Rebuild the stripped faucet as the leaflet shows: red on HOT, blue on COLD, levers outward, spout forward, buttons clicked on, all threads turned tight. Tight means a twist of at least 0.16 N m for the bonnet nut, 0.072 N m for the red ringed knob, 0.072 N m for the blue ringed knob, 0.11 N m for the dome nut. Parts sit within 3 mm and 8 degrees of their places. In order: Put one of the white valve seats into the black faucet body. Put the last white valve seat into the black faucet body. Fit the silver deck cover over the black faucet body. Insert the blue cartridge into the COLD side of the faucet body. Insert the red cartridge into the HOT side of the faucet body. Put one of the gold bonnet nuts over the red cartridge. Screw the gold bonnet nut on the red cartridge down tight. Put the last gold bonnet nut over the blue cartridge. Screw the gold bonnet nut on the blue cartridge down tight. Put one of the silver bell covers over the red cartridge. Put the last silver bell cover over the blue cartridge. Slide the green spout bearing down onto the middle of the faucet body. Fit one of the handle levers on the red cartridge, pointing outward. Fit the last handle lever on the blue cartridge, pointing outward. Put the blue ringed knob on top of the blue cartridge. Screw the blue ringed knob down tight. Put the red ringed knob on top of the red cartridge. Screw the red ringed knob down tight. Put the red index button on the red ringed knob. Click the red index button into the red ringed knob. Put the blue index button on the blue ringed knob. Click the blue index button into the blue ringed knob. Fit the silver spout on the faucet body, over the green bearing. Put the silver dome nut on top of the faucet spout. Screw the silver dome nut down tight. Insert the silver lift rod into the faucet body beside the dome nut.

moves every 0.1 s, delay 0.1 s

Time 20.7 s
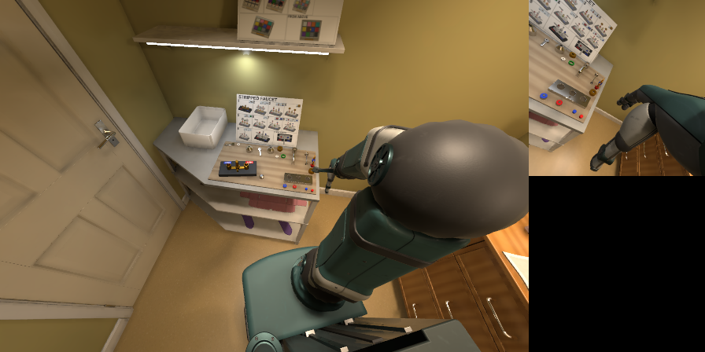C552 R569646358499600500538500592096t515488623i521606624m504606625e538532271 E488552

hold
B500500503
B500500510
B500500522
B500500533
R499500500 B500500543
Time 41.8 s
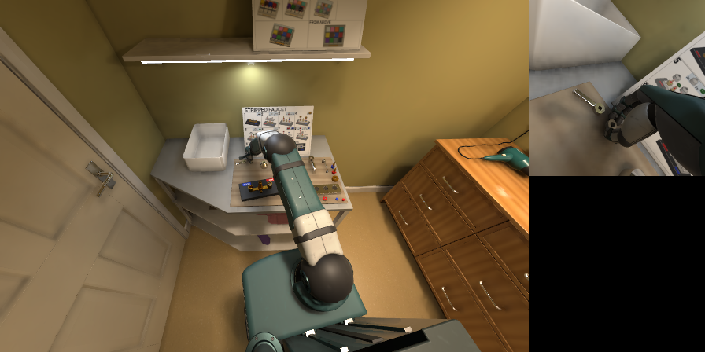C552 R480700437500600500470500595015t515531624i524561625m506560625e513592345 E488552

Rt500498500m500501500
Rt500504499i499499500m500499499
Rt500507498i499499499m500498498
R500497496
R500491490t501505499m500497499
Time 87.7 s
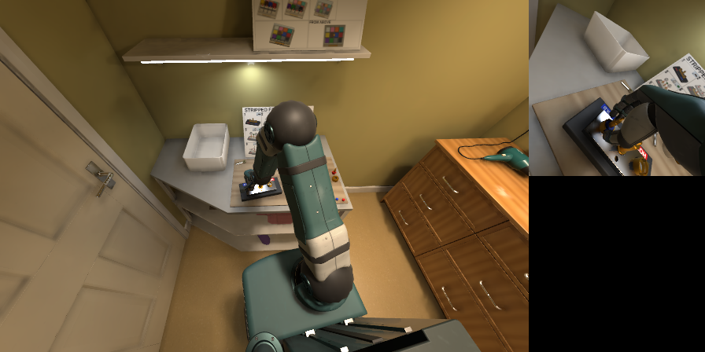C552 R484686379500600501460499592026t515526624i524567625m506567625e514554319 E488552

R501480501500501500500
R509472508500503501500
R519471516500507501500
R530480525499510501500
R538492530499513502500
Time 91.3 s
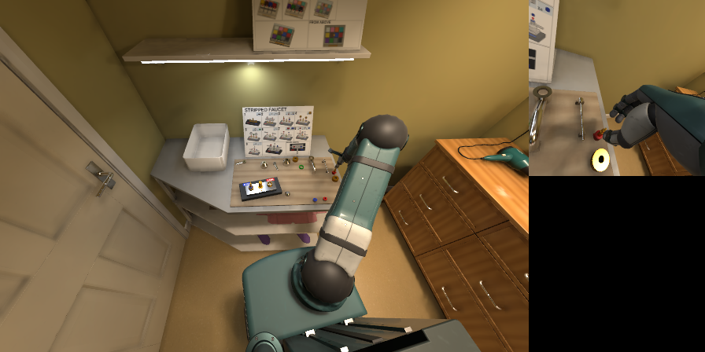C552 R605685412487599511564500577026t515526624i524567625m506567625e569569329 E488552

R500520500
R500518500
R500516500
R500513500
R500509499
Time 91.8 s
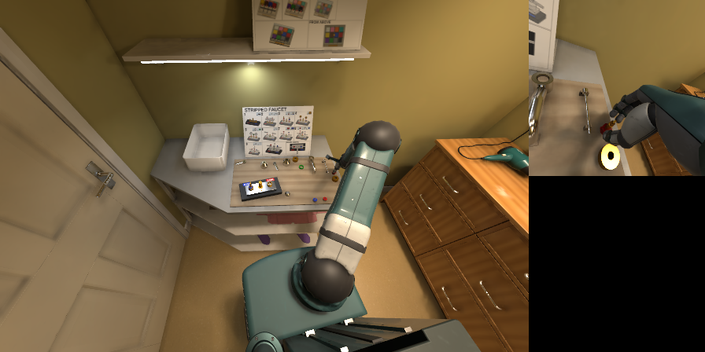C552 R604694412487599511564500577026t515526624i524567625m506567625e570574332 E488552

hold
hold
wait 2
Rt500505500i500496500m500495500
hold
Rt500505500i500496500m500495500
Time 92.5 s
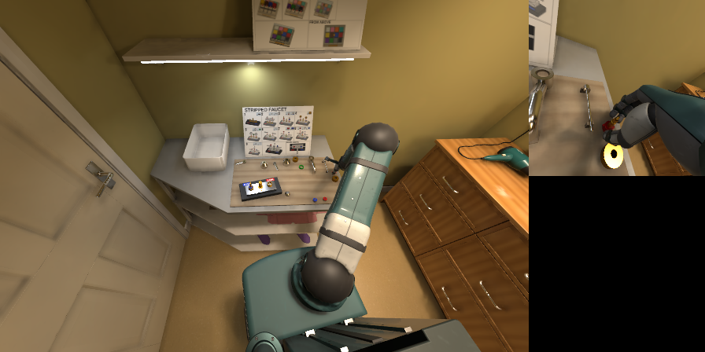C552 R604696412487599511564499577021t515529625i524565625m506564625e571575333 E488552

Rt500505500i500496500m500495500
Rt500505500i500496500m500495500
Rt500505500i500496500m500495500
Rt500505500i500495500m500495500
Rt500505500i500495500m500495500
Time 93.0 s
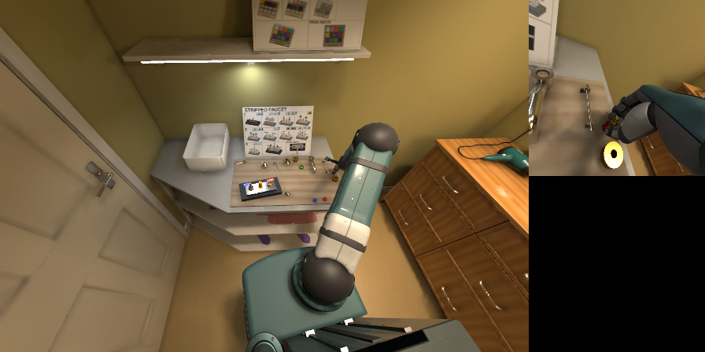C552 R604696412487599511564499577008t515535625i524560625m506557625e571575333 E488552

Rt500505500i500495500m500495500
Rt500503499i500499499m500499499
Rt500507497i499498498m500498498
hold
R499499501498495497500t501508498i499495499m500497499
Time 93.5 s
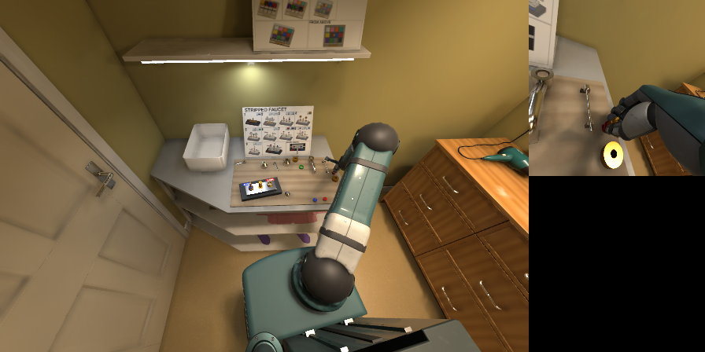C552 R604696411487599511564500577002t515538625i524558625m506554625e571575333 E488552

R497498502495487492500i499494499
R495498504493482490500t501505499i499495499m500498500
R494498504492481489500
R494499504491480490500
R495499503490480491500
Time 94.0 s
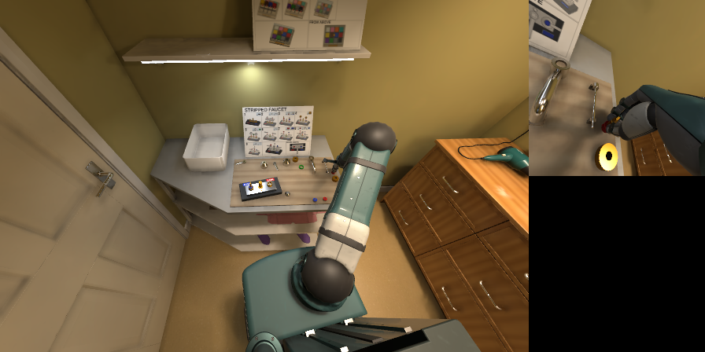C552 R603695412499600500545500589001t515539625i524557626m506553625e569575334 E488552

R496500503491485494500
R498500502496493497500
hold
R499499500500500500500t501506498
hold
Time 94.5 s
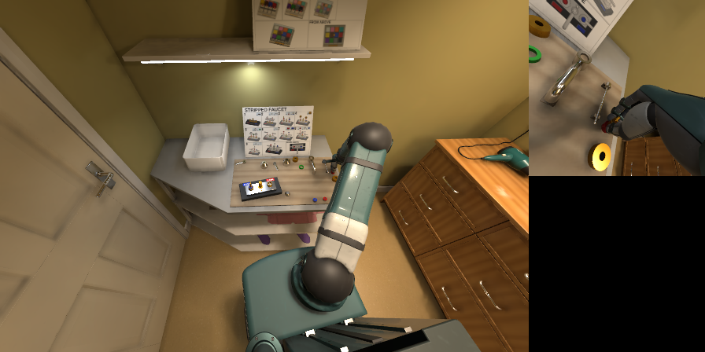C552 R602695413509599490526507596001t515539625i524557626m506553625e568576335 E488552

R500500500
R502501499t500503499i500497499
R505502497500501500500t500500501i500499500m500499500
R506502496t500498500i500502500m500502500
R504501497500501500500t500496500i500505500m500505500
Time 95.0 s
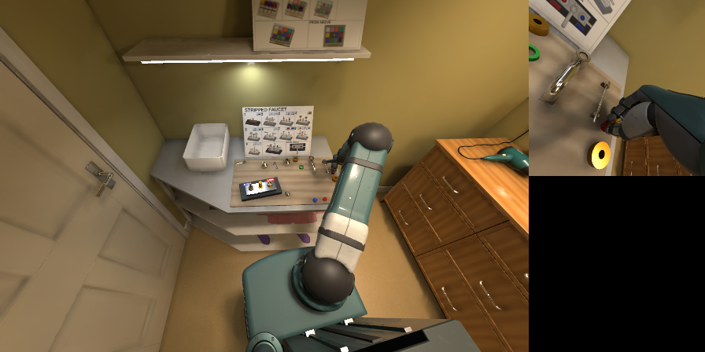C552 R603695412509599490527507596003t515538625i524557626m506553626e569576335 E488552

R502500499504507503500t500490499i500511500m500513500
R502500499510518508500m500512500
R502500497513525513500t500495500i500503500m500507500
R502500497513528515500i500498500
R502500498510522513500
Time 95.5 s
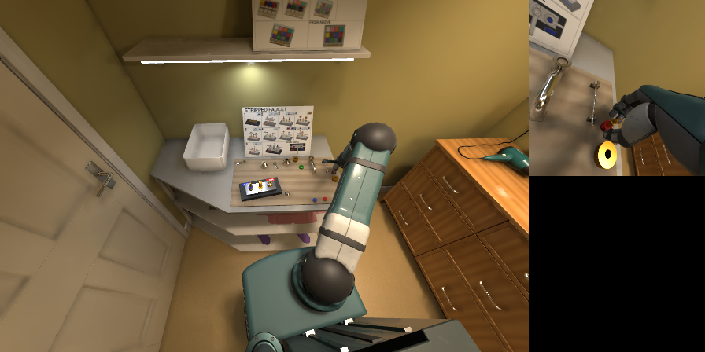C552 R604696412492600506556499583022t515529625i524566626m507565625e570575333 E488552

hold
R501500500501503502500
hold
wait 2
R499500500
R498500500
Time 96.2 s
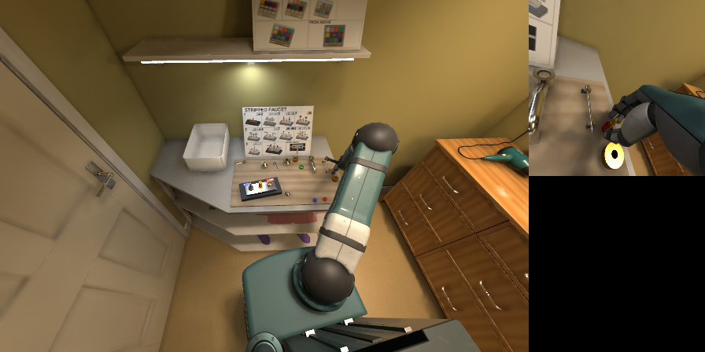C552 R604696412487599511564500577021t515529625i524565626m507565625e570575333 E488552

hold
hold
hold
Rt500507500i500494500m500495500
hold
Rt500507500i499493500m500495500
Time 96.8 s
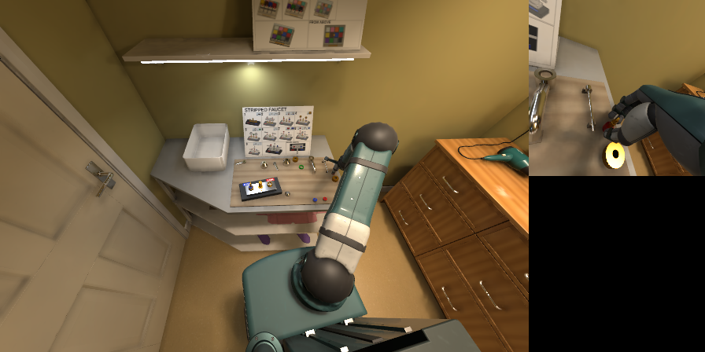C552 R604696412487599511564500577013t515533625i524561626m507562626e570575333 E488552

Rt500506500i499493500m500494500
Rt500506500i500493500m500495500
Rt500506499i500493499m500494499
Rt500501499i500498499m500497500
Rt501507498i499496499m500498499
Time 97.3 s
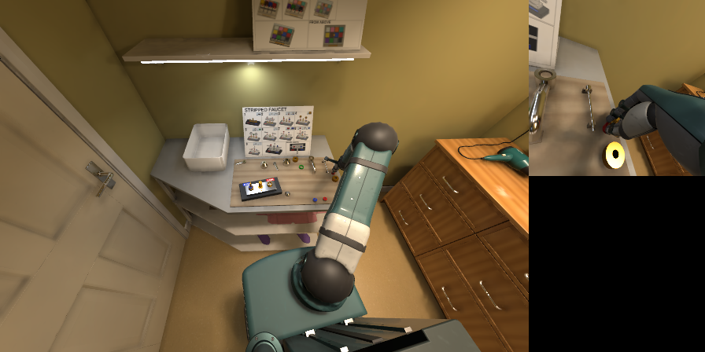C552 R604696412487599511564500577002t515538625i525554626m507556626e570575333 E488552

Rt501511497i499495498m499497498
Rt501509498i499496499m500498499
R499499501498495497500m500497498
R497499502495488492500
R495498503493482490500t501506498
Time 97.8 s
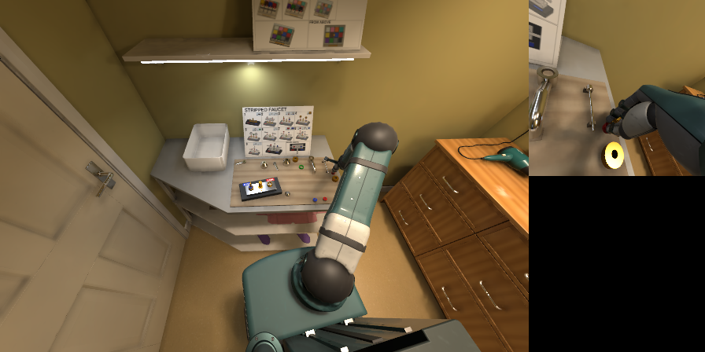C552 R603696412490599508560499580001t515539625i525554626m507557626e570575333 E488552

R494498503492480489500
R495499504491480490500
R496500504490481491500
R497500503492485494500
R498500501496493497500
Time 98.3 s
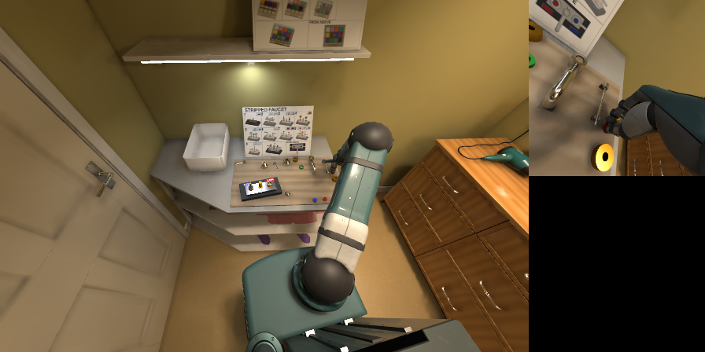C552 R602695413509599491527506596001t515539625i525554626m507557626e568576335 E488552

hold
R499499500500500500500
hold
hold
R504501498t501505499i499497499m500497499
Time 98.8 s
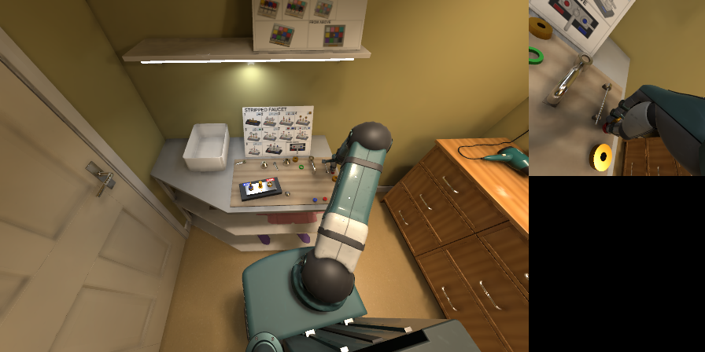C552 R601695413509599490526507596001t515539625i525554626m507557626e568576335 E488552

R507502496500501500500t500502500i500499500m500499500
R505502497t500499500i500501500m500501500
R502501499501503501500t500497500i500503500m500503500
R502501499506512505500t500495500i500506500m500505500
R503500497512522510500t500489499i500514499m500512499
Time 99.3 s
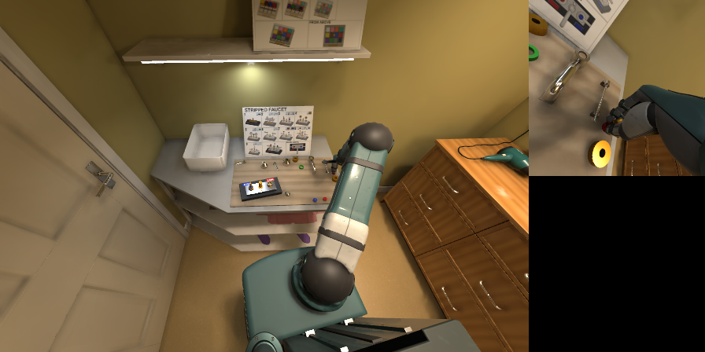C552 R603696412506600493533505594007t515536625i525556626m507560626e569576334 E488552

R503500497514528514500t500492499i499510499m500508499
R502500497512527515500i499505499m500502499
R501500499507516510500t500499500m500498500
R501500500502506504500i500499500
hold
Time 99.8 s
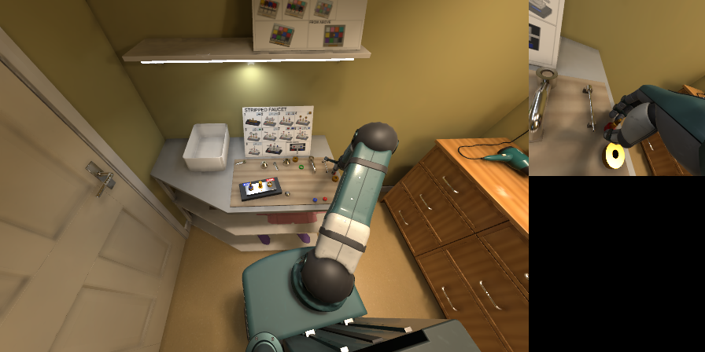C552 R603696412488599511563499578022t515528624i524565625m507566625e570575333 E488552

R500500500500500500500
Rm500499500
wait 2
R502500499
R503500498
hold
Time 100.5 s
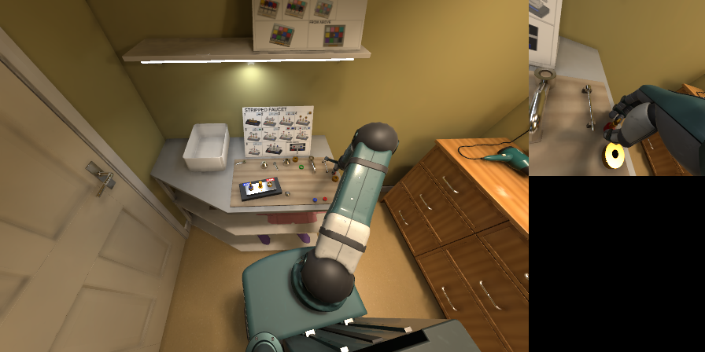C552 R604696411488599511563500577021t515529625i524565625m507565625e570575333 E488552

R501500499
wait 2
Rt500506500i500495500m500496500
hold
Rt500506500i500495500m500496500
Rt500505500i500495500m500496500
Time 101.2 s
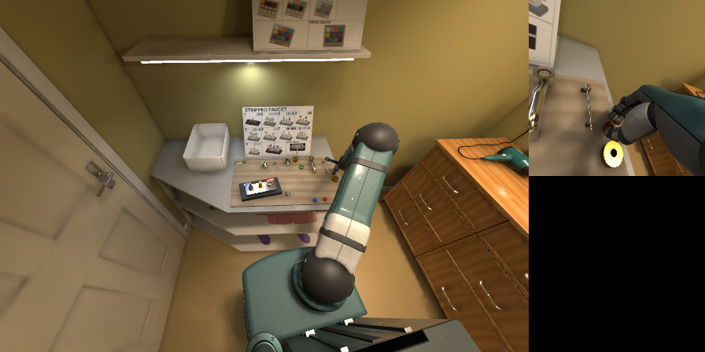C552 R604696411488599511563500577012t515534625i524560625m507561625e571575333 E488552

Rt500505500i500495500m500496500
Rt500505500i500495500m500495500
Rt500506500i500494500m500495500
Rt500500499i500500499m500498500
Rt501506498i499497499
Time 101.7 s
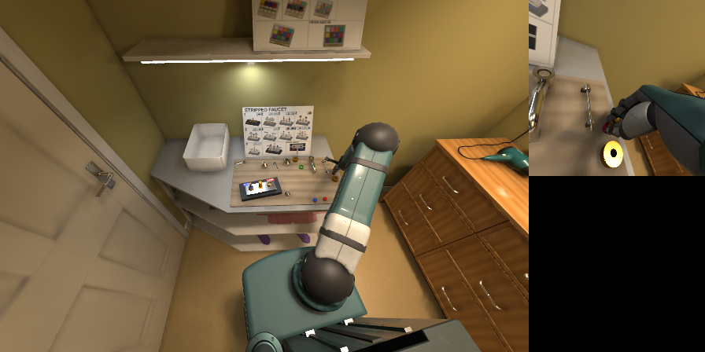C552 R604696411488599511563499577003t515538625i525555626m507556626e571575333 E488552

Rt501509496i499496498m499498498
R500500500500499499500t501508498i499496499
R498499501497492495500
R496498503494485491500m500497499
R494498504492481489500
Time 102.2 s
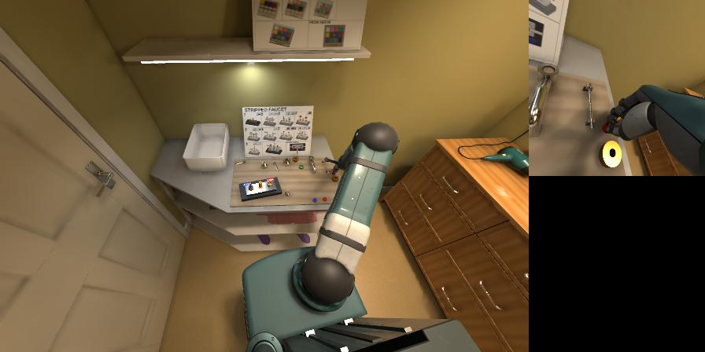C552 R604696411492599507557499582002t515539624i524555626m506556625e570575333 E488552

R494498504491480490500
R494499503490481491500
R495500503490482492500
R497500502494488495500
Ri499496498
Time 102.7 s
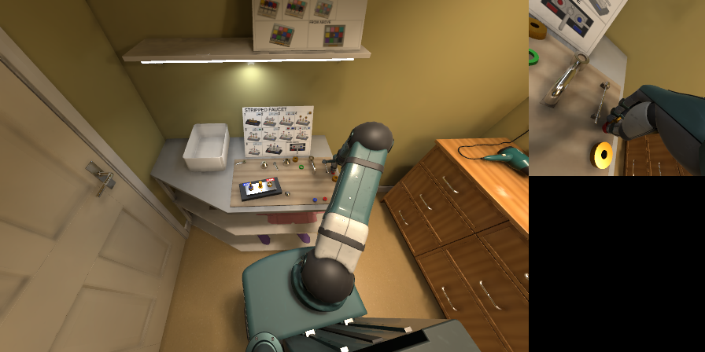C552 R602695412509599490526507596002t515539625i524555626m506556625e568576334 E488552

hold
hold
R503501498500501500500t500503499i499498500m500498499
R506502496t500501500i500500501m500500501
R506502497500501500500t500498500i500502500m500502500
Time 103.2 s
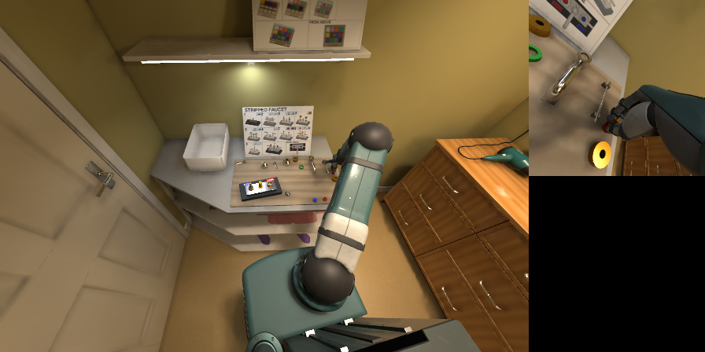C552 R603695412510599490526507596002t515539625i524556626m506556625e568576334 E488552

R503501499501502500500t500496500i500504500m500504500
R501501499505506502500t500489499i500510499m500510499
R500500498509510503500m500510500
R501500498508512505500t500494500i500505500m500504500
R501502499505511506500
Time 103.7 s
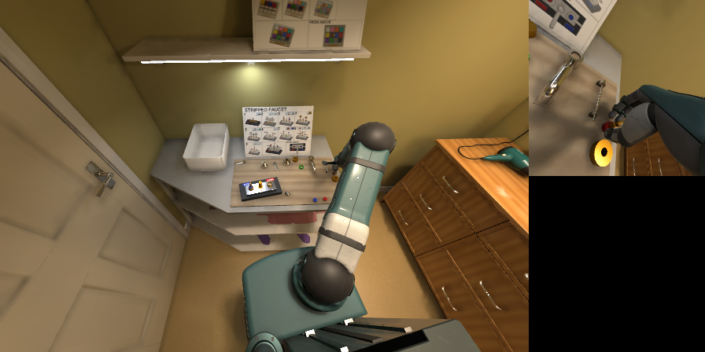C552 R604696411504600499538500592023t515529624i524565625m506567625e569575334 E488552

R501503500502507505500m500498500
hold
hold
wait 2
R501500499500500500500
R502500498
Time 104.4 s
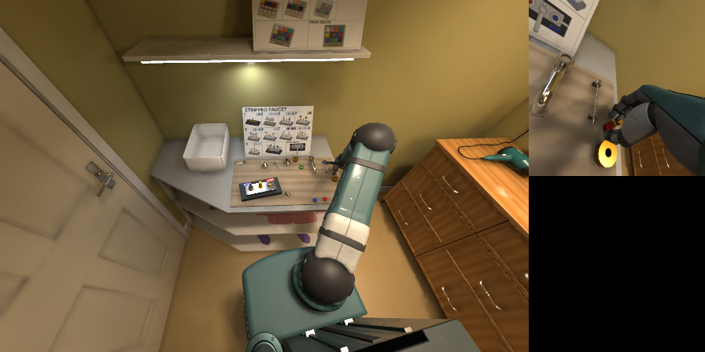C552 R604696411500600500544500590022t515528625i524565626m506565625e570576334 E488552

hold
hold
hold
Rt500506500i499494500m500495500
hold
Rt500506500i500494500m500495500
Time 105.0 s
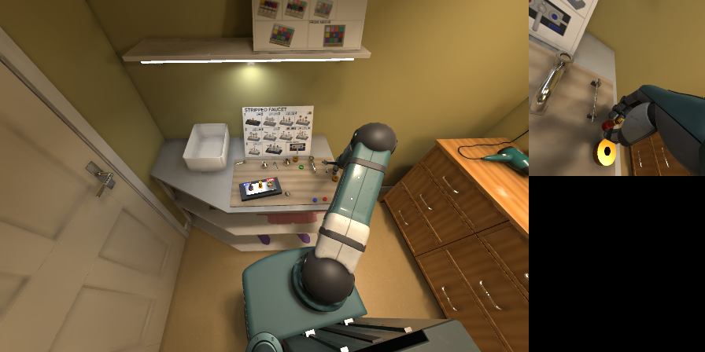C552 R604697411500600500544500590017t515531625i524562626m506562625e570576334 E488552

Rt500505500i500494500m500495500
Rt500505500i500494500m500495500
Rt500505500i500493500m500495500
Rt501503499i500498499m500499499
Rt501507497i499497498m500497498
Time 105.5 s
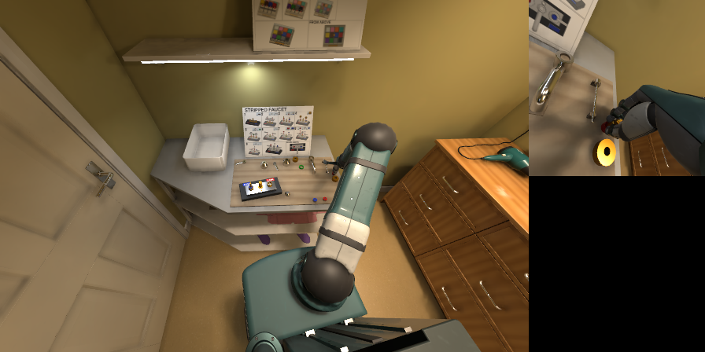C552 R604696411501600500544500590005t515536625i524555627m506557626e570576334 E488552

R500494500
R500483500t501505499i499496499
R492474500500499500500m500498500
R478469501500496500500i499495498
R463473502500494500500i499495498
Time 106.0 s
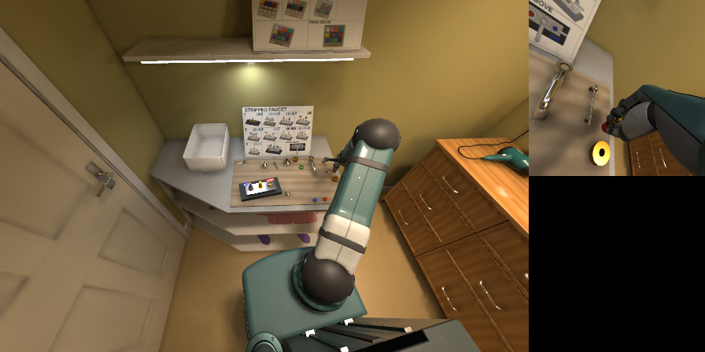C552 R600687411500600500542500591003t514538625i524555626m506555625e566569330 E488552

R452482501500492500500t501505498
R446490499500491500500i499496499
R444495497500490500500
R444496496500490500500t502506499m500498499
R444497493500490501500t502505499
